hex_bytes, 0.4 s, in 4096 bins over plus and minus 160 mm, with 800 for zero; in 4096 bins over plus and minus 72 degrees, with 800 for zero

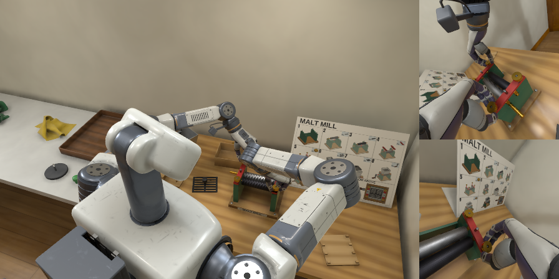R 217 906 823, -1 100 2, 98 0 19, 20, tips 15 29 125, 24 64 125, 6 63 125, -10 43 56, -22 42 51. L 114 906 972, 4 100 -3, -78 5 63, 19, tips 15 -28 125, 24 -64 126, 6 -61 126, -10 -43 56, -22 -42 51. Base. Camera 1780, -2 63 78, 100 3 0

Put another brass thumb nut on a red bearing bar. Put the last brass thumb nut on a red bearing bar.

7FE8067F080E7E64A8AD08017B98047F683580280083F8038057E98558067E484380C8047E77E67DA4AAA857FE8318048037C080380078B8028028208557F680582B800800800
